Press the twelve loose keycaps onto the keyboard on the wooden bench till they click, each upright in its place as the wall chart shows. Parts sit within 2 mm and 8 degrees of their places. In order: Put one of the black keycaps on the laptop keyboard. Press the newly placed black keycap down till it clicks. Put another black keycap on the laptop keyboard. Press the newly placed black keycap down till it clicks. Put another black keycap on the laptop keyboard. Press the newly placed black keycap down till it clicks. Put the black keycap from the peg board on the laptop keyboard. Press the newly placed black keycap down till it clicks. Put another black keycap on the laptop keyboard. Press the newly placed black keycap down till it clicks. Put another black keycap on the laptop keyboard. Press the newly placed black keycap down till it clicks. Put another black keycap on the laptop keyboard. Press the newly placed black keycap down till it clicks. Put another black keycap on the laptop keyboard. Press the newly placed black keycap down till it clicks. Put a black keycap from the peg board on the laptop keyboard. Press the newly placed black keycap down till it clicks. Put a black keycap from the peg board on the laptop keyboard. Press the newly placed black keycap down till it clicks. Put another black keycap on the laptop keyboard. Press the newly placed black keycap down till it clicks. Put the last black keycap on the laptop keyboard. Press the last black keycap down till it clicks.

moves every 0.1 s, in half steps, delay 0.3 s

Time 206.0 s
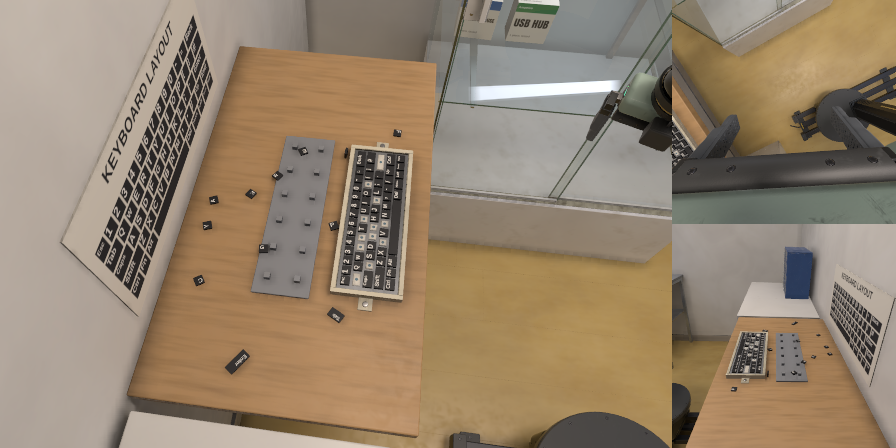C560 R604645362513597519587498450110e638555278

hold
B505500500
B516500500
B531500500
B545500500
B553500500
B555500500
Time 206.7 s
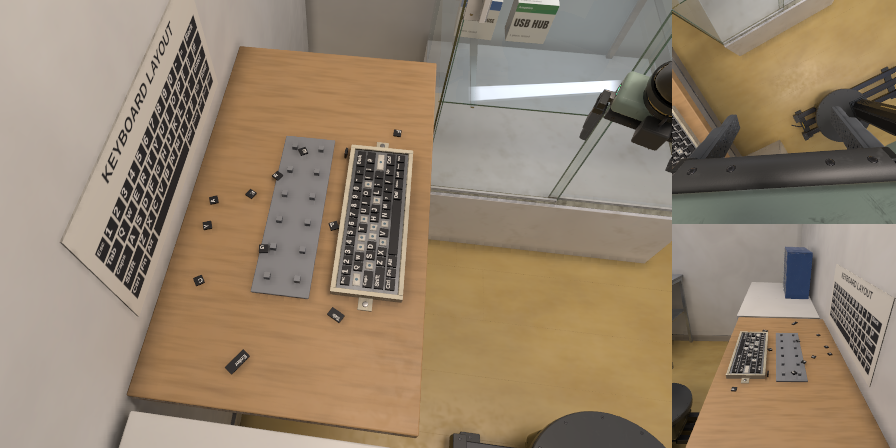C560 R597645363513597519587498450110e631555279

B552500500
B543500500
B531500500
B515500500
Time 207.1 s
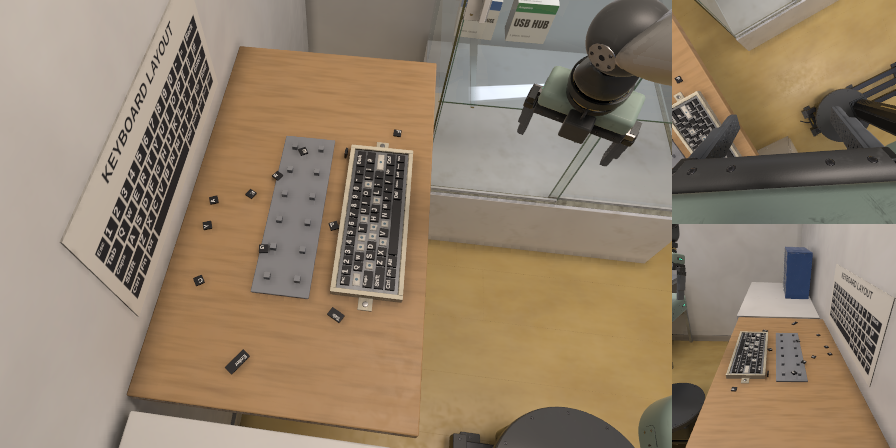C560 R573645366513597519587498450110e607555282

hold
hold
hold
hold
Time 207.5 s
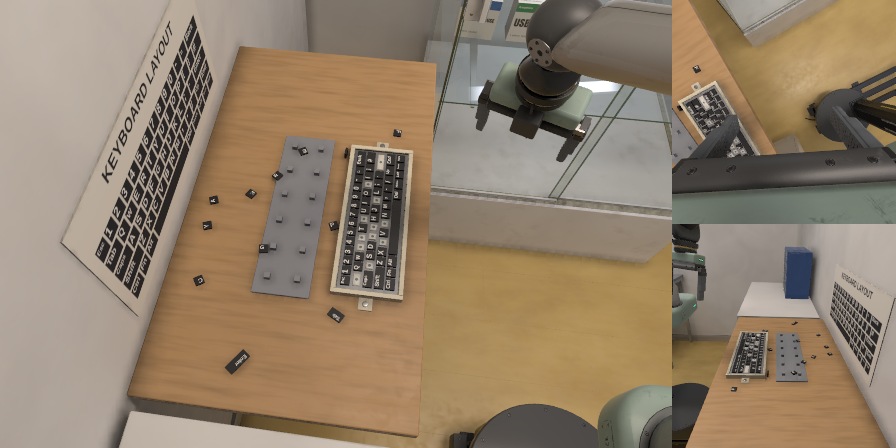C560 R565645367514597519587498450110e599555283

hold
hold
R499502499499502501500
R496506496498508504500
R493510493498516507500
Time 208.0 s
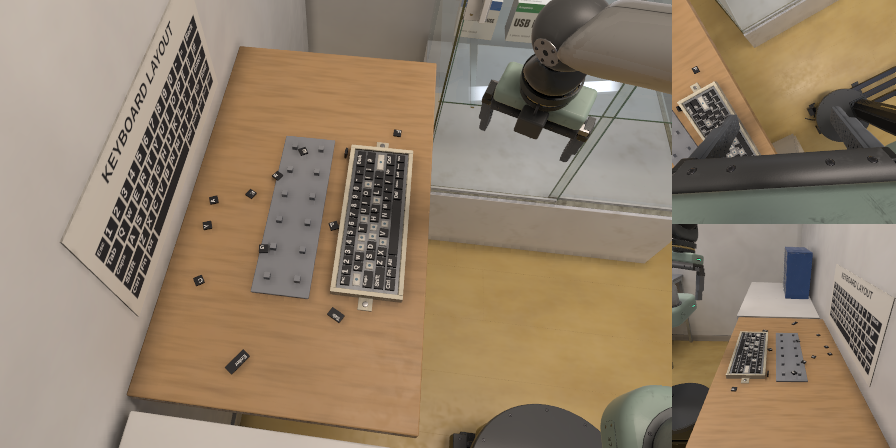C560 R565645367513597519587498450110e599555283

R488514487495526513500
R482518484493534515500
R479520481493542518500
R475524480490550521500
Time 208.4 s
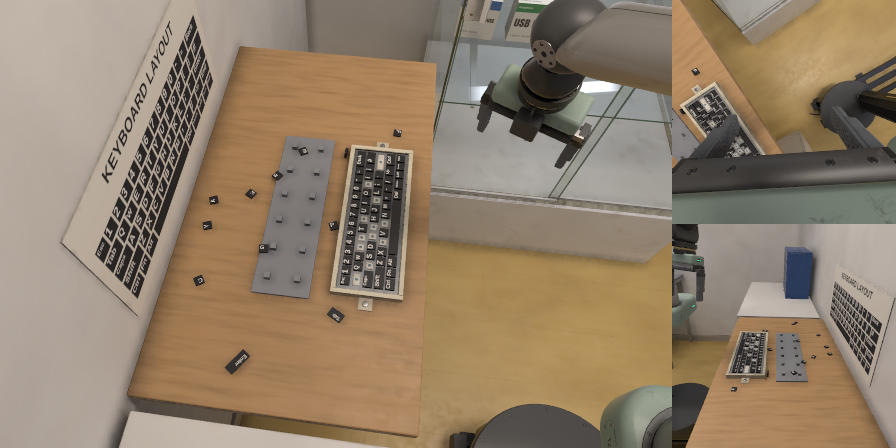C560 R563647366510598516580502440110e599555283

R472526477485558522500e500504514
R467526477484564524500e501504516
R464524474481572524500e501504513
R460522472475578524500e500504514
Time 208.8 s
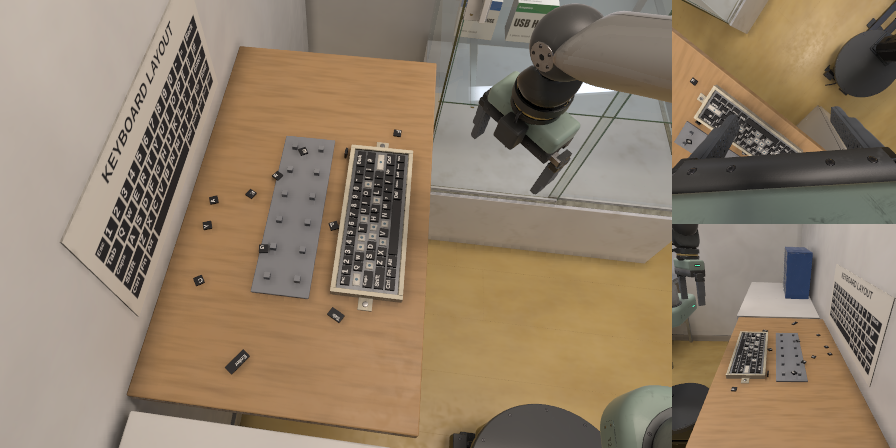C560 R558653361499600506551506414110e598555285

R457522478471584525500e498504516
R457518481467588523500e497506517
R455516482463590522500e498506516
R456512486460594519500e500506517
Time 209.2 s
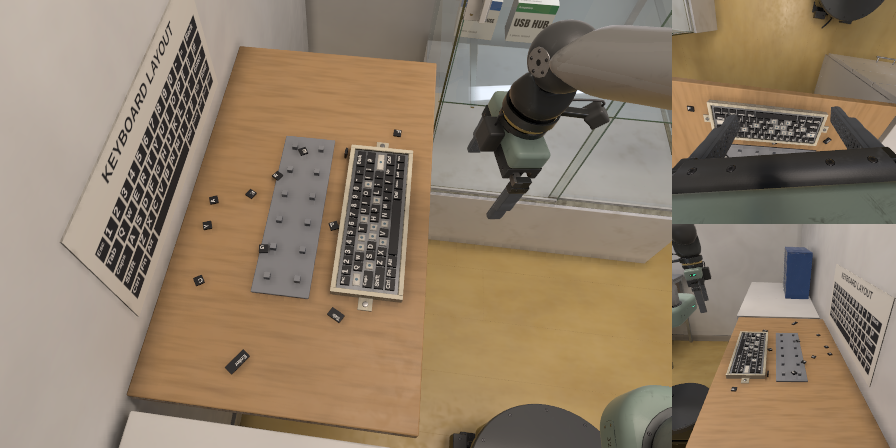C560 R549658355480598494493493400110e598556289

R456508492454596519500e500504517
R458506496452596519500e501506518
R460504502447594517500e502506517
R463500508444592517500e501506518
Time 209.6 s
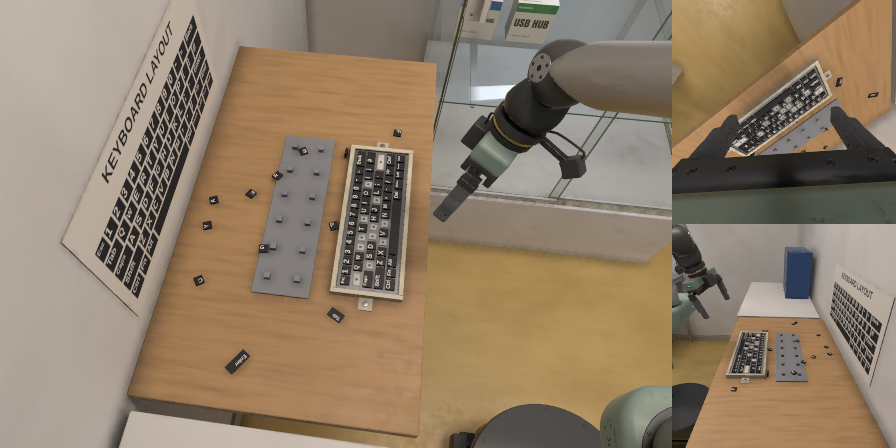C560 R539660352458590487434460436110e597558292

R467500512443588516500e504506518
R471498516442584514500e504506518
R476496521440580516500e504506516
R480498522442576517500e504506516
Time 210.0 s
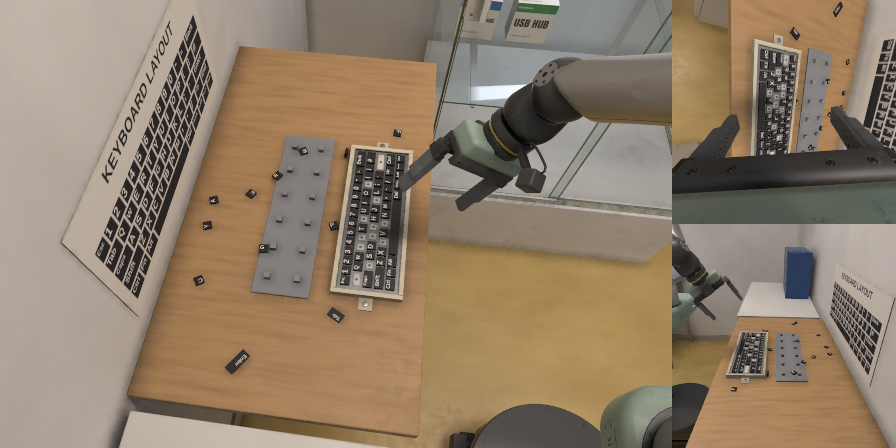C560 R531661354439578488421440513110e598559296

R485500522445570514500e504506513
R490498524447564514500e504504513
R494498525452558513500e504504513
R497500523454550513500
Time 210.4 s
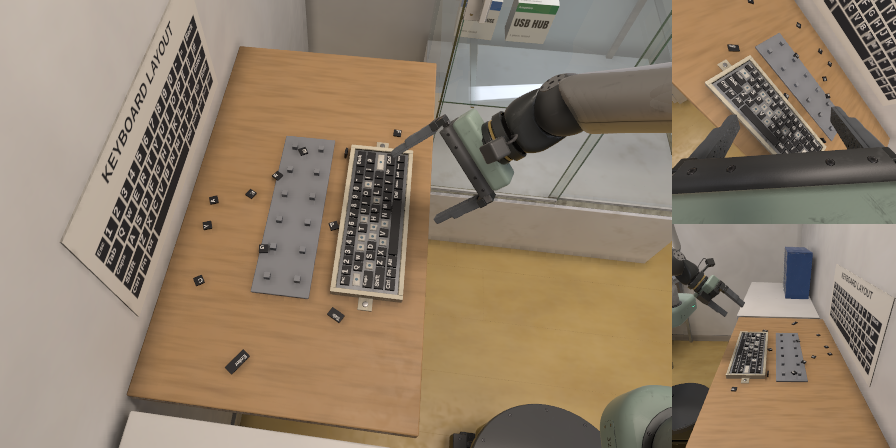C560 R526661359426567496455454577110e598561300

R497500520462542512500
R500500517469536511500
R501500516473528509500
R500500511479520507500
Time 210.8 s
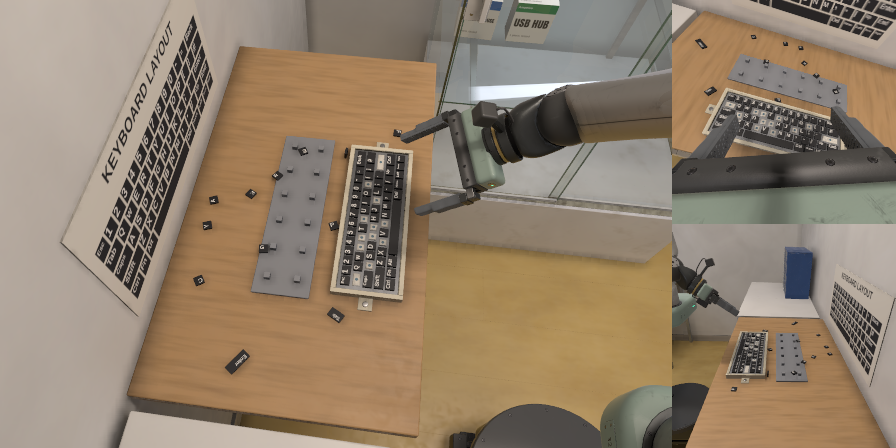C560 R525660364420559505494483598110e599561302

R500500508487514504500
hold
R500500500500502500500
hold
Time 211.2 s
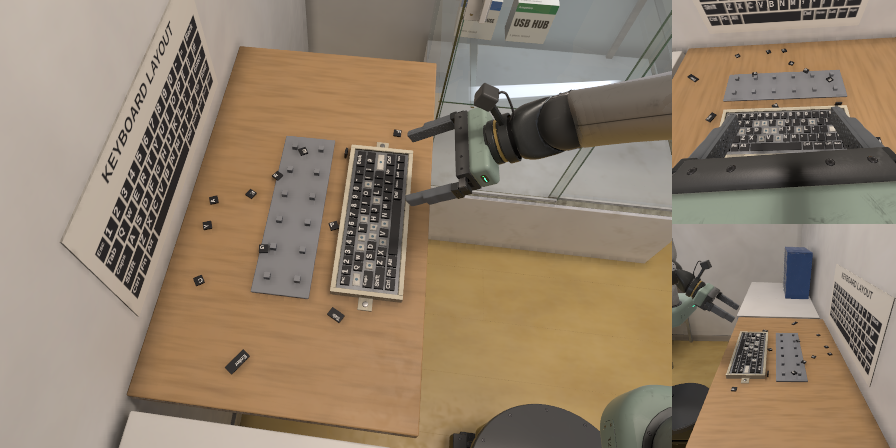C560 R525660366418556510511500599110e599562303

hold
hold
R482520498499498493474
R462540495498498483460
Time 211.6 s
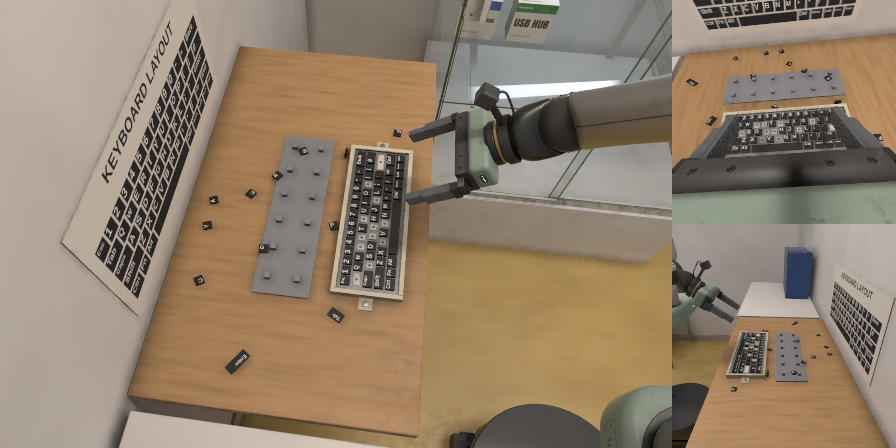C560 R525660366418556510512500599110e599562303

R444558493498498474460
R435568493496496470461
R429574493496496467500
R429574493498496469500
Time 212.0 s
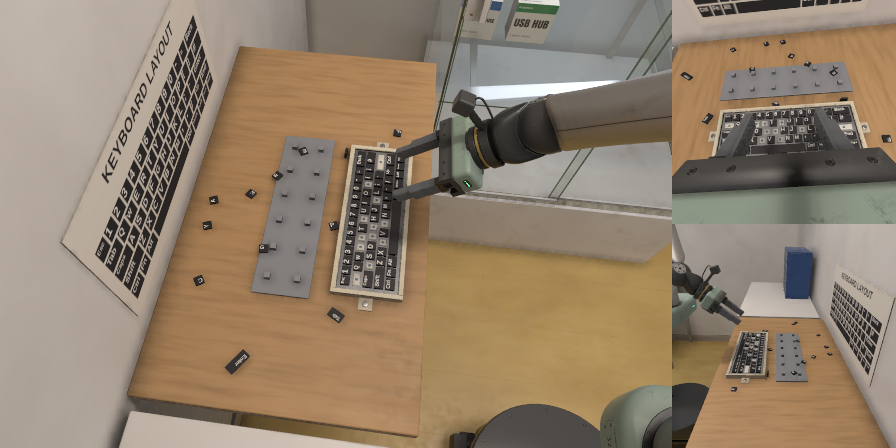C560 R518668365425565508511500599058e593565305

R429572490498496469500
R434572492498498469500
R446558493499498476500
R465538495500498483500
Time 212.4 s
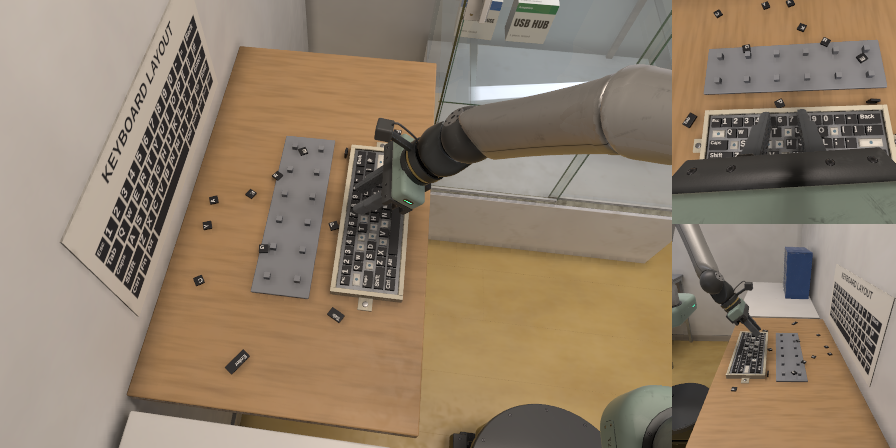C560 R502685364443582504507500600032e575575308

R484518498500500492500
hold
hold
hold
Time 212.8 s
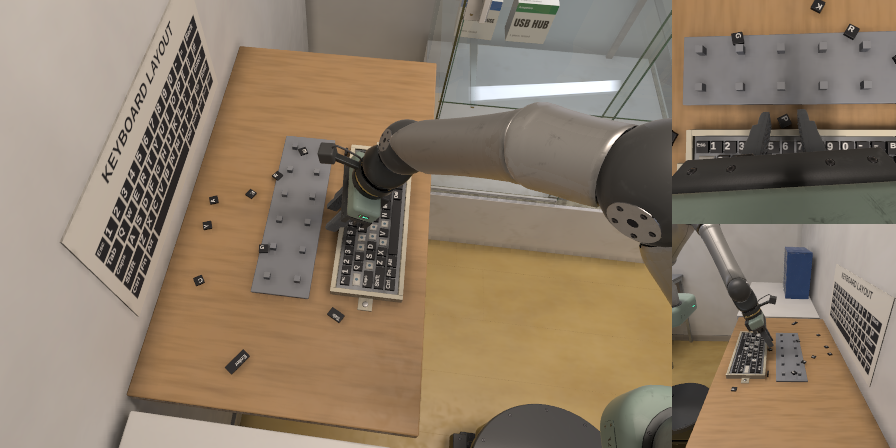C560 R494694362454589503506500600032e561583305

hold
R500510500500498500500
R499520499499496499500
R499522501
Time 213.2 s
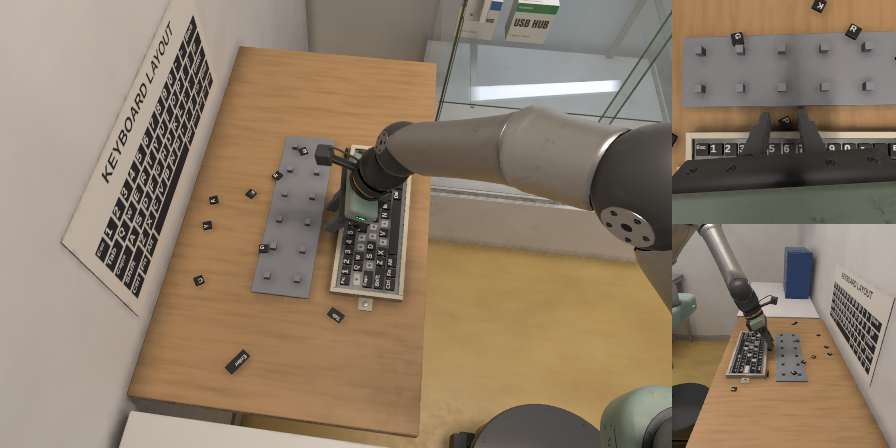C560 R494694362454589503506500600032e562583305

R500516500
R500510500
R500506500
R500504500
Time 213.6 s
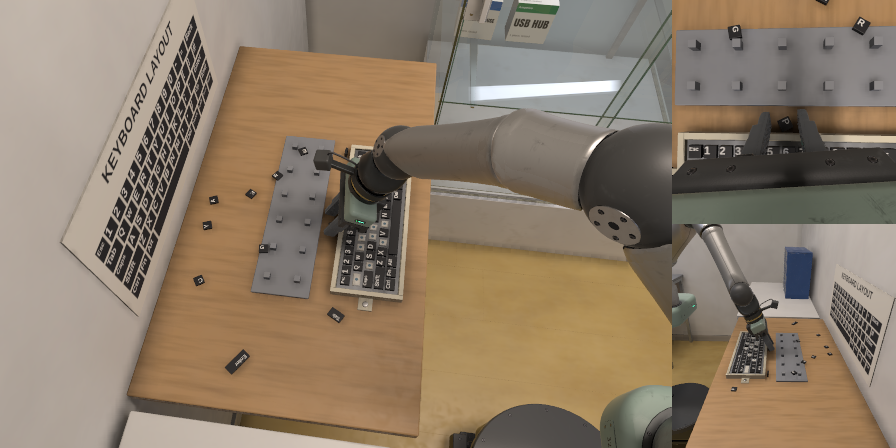C560 R494698362455589501504501600032e560586307

hold
hold
R500500500500500500469
hold
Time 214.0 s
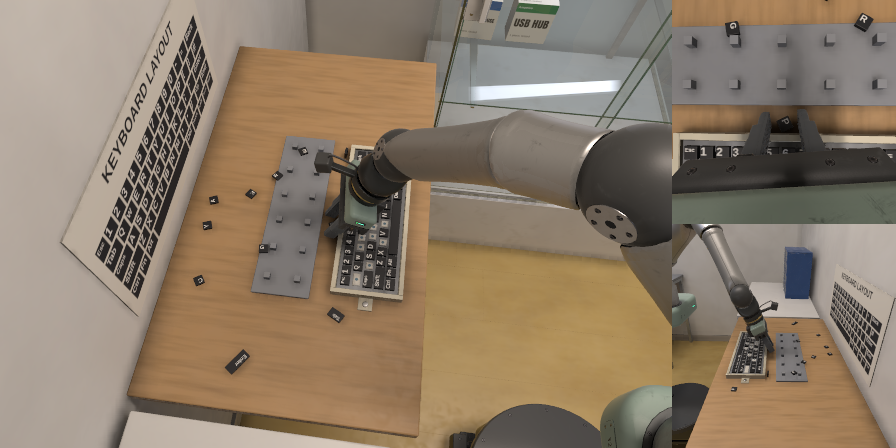C560 R494699362455589502504500600032e560586308

hold
hold
R500498500
R500486500
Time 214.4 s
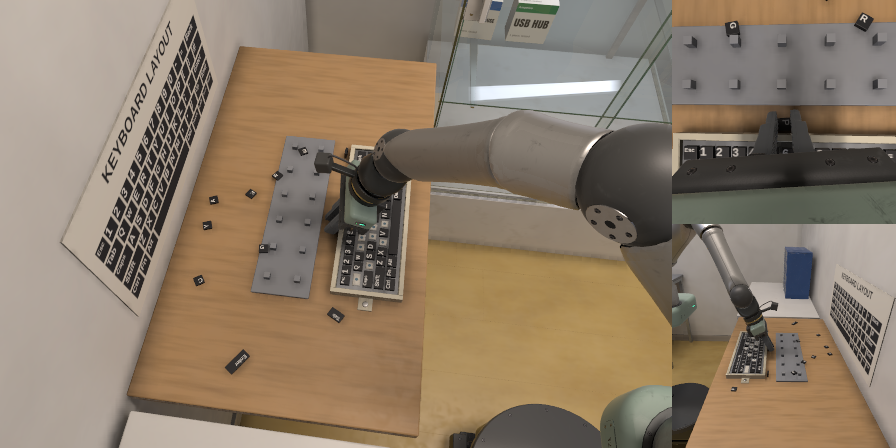C560 R494699362455589502504500600015e560586308

R500476500500498500500
R503472503500490500500
R505474509500482500500
R511478514500474500500
R514486514500468500500
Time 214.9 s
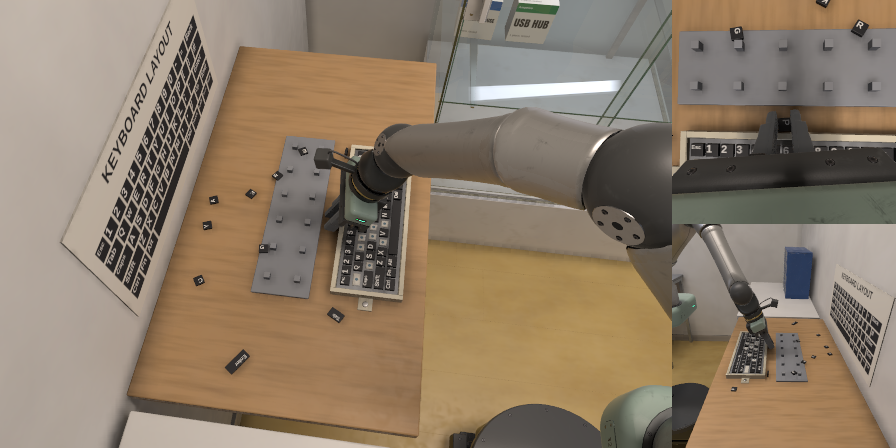C560 R494695362455589500501500600015e561584307

R514490514500466500500
R512490513500464500500
R514492514500464500500
R515496516499466501500
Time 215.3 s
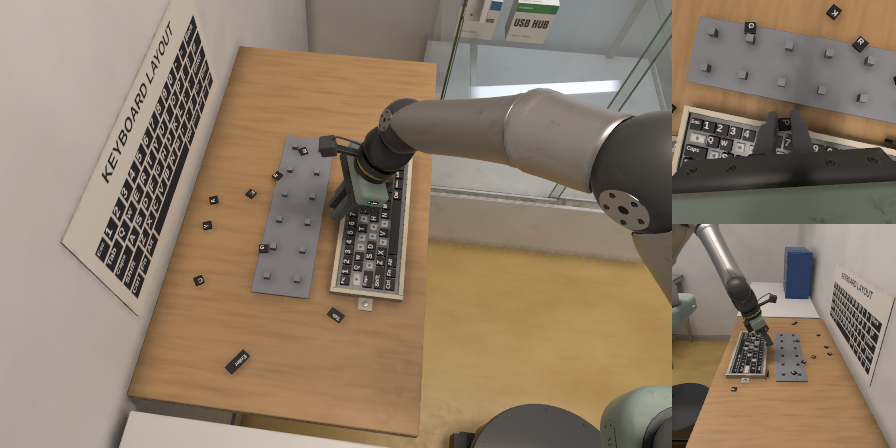C560 R497691366456589490478500598015e564585311

R514496514499466501500
R514496514500466500500
R514498514500464500500
R514500514500464500500
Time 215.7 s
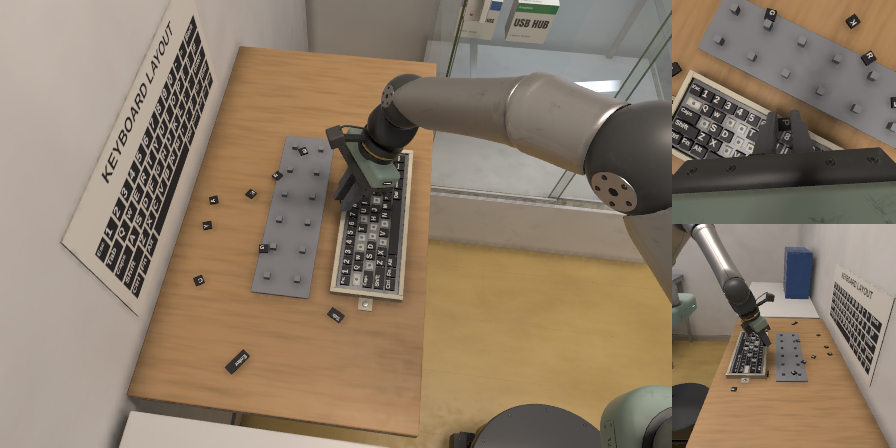C560 R500690369460589478453500588015e565590317

R515500516500466500500
R514500514500466500500
R515500516500466500500
R515502516500466500500
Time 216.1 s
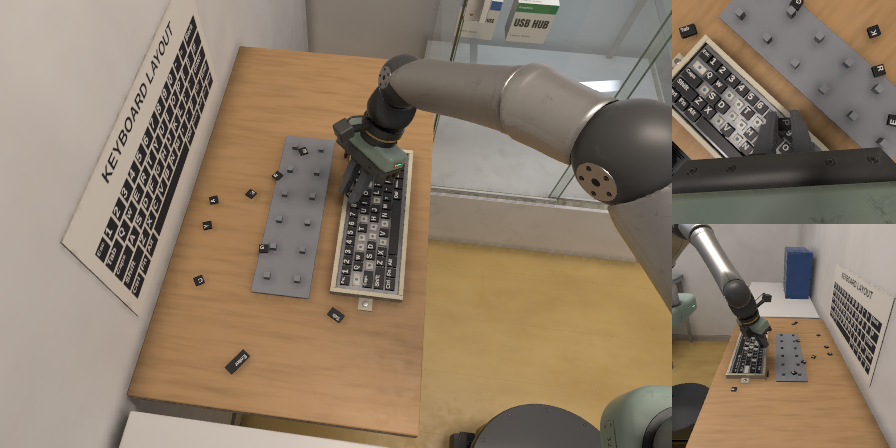C560 R503689372467589468431500572015e566596323

R514504514500466500500
R514504514500466500500
R515506516500464500500
R517508517500466500500
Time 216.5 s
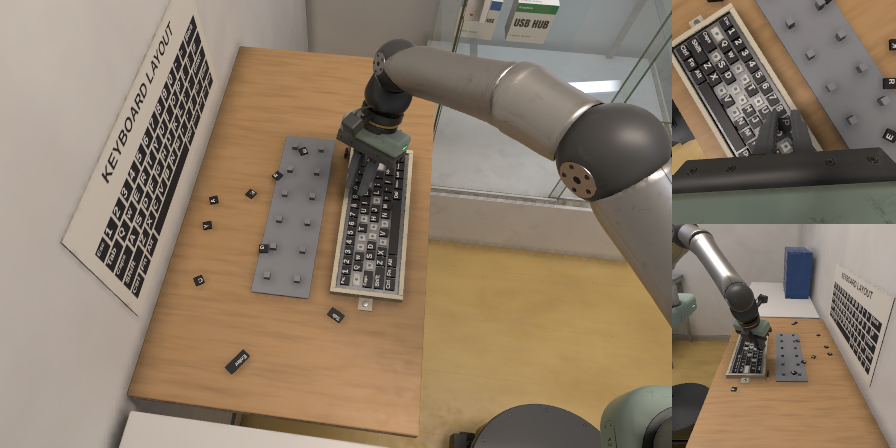C560 R506690376477589461414500551015e565603328

R515510516500468500500
R514510514500470500500
R510510510500474500500
R507508507500482500500
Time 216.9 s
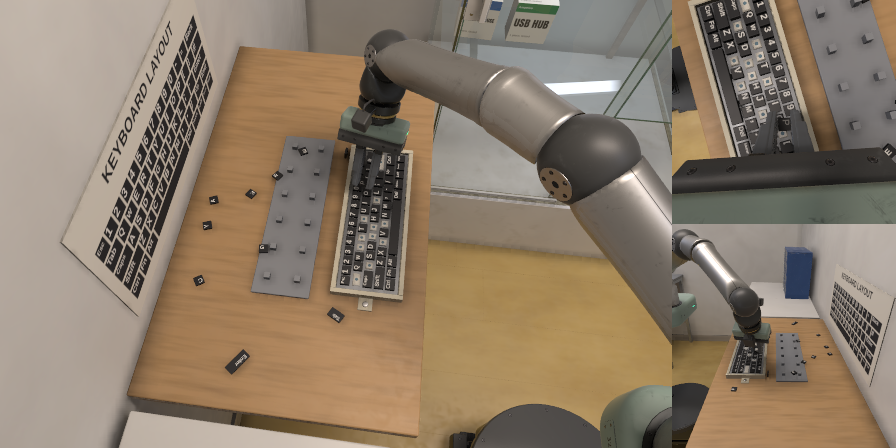C560 R510691379488589456404500527015e565612333

R504502504500492500500
hold
hold
hold
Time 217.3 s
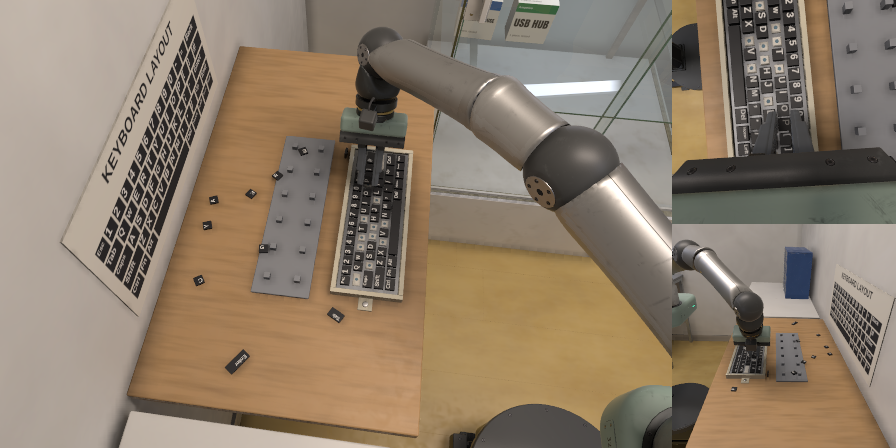C560 R511693381494589455401500513015e564618335

R500508500
R500516500500498500500
R500514500
R497506500500500500510
R499502499500500500506
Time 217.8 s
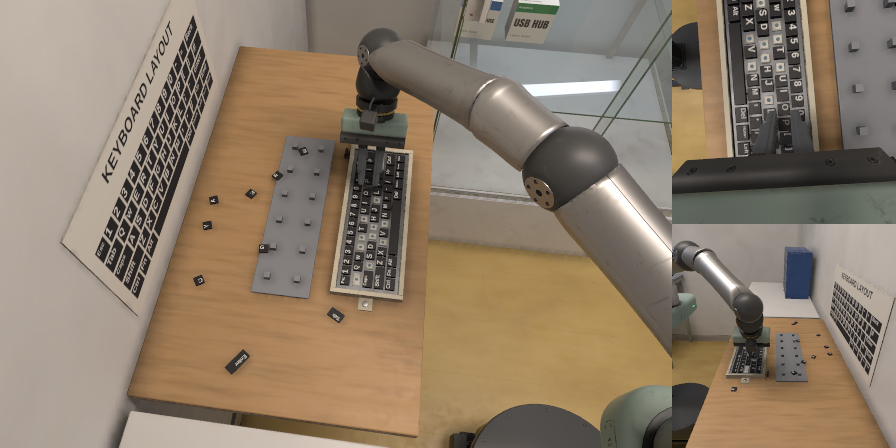C560 R511694381494589455401500513015e564620335

R500502500
hold
hold
hold
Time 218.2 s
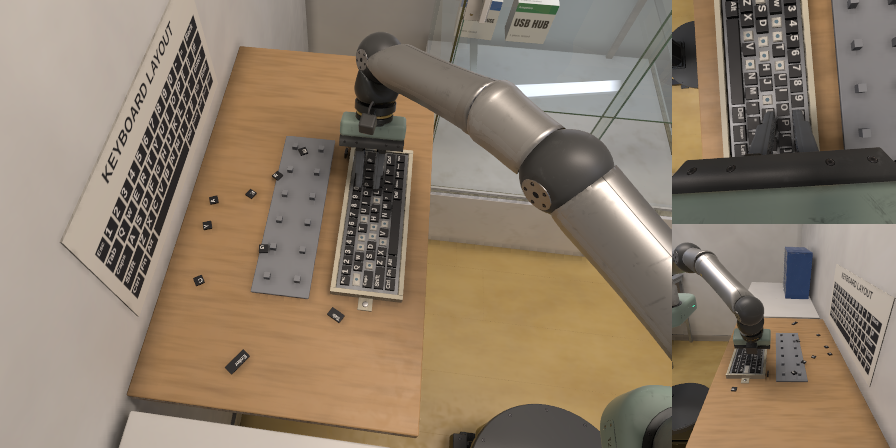C560 R511695381494589455401500512021e564620335

R500496500
R500492500500500500479
R500492500
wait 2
R500502500
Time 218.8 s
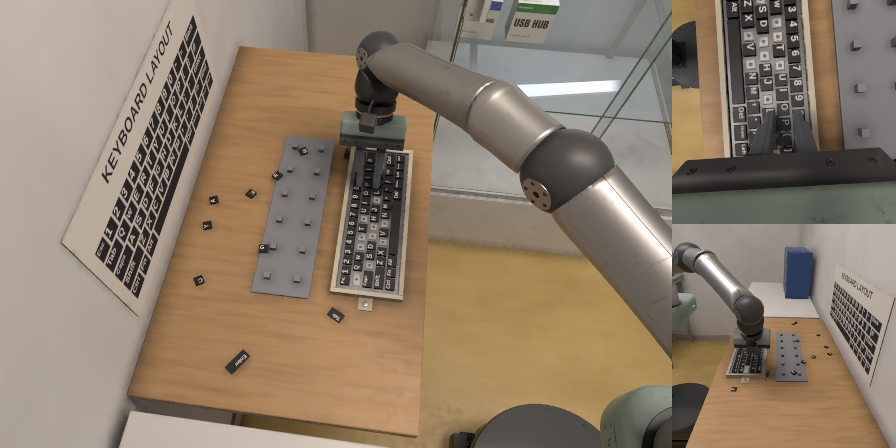C560 R511694381494589455401500512000e564620335

R500508500
R500516500
R500524500
R500534500
R500536500
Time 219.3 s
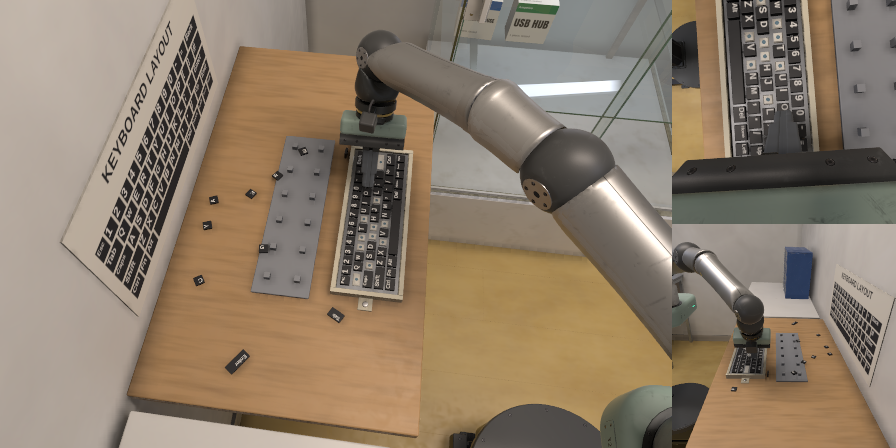C560 R511695381494589455401500512000e564620335

hold
hold
R500512500
R497492500500502497510
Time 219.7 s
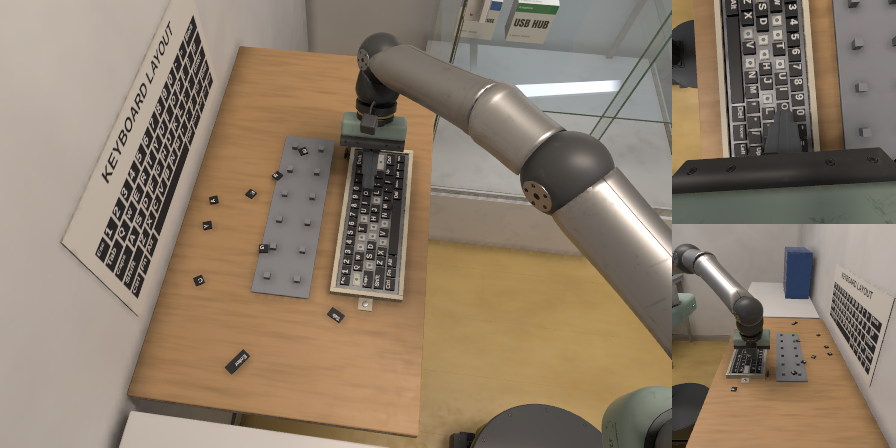C560 R511695381494589455401499512000e564622336

R480478494497510500500
R459472489494518503508
R442478486489526503500
R428484483486532503509
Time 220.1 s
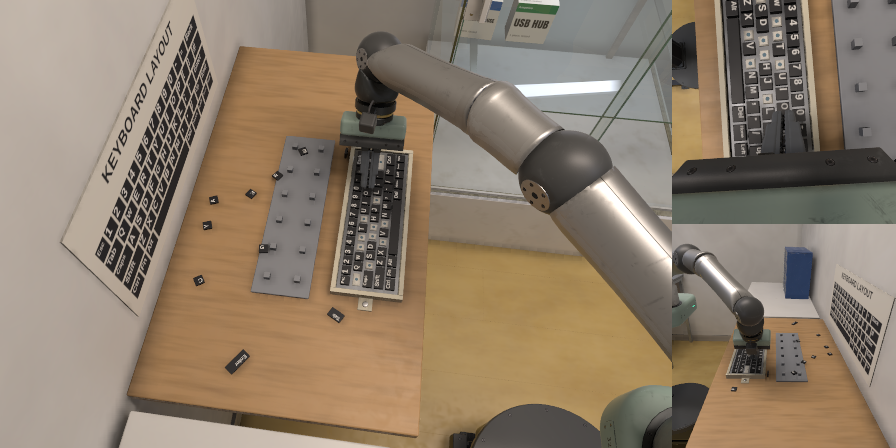C560 R511694381494589454401501514010e564621335

R424490481486534505500
R423492480487534507500
R424494481486534508500
R424496481487534510500
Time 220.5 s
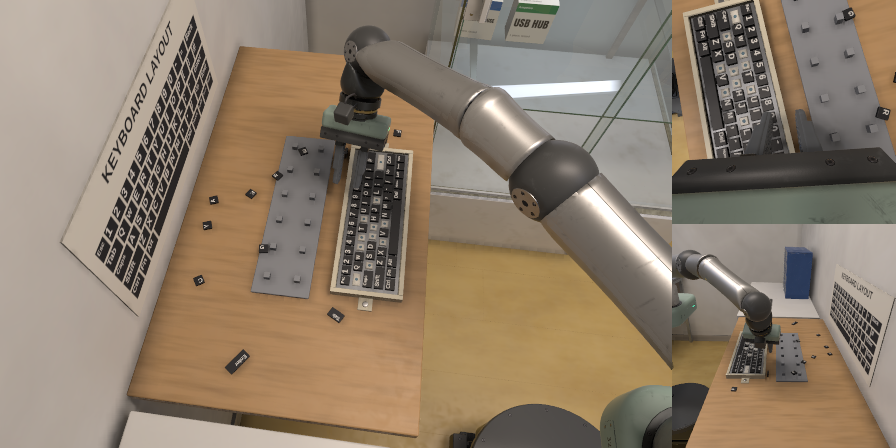C560 R497689377482584449406501534027e561629336

R425500483487536510500
R425500480487536510500
R425502483488534511500
R425500483491534511500
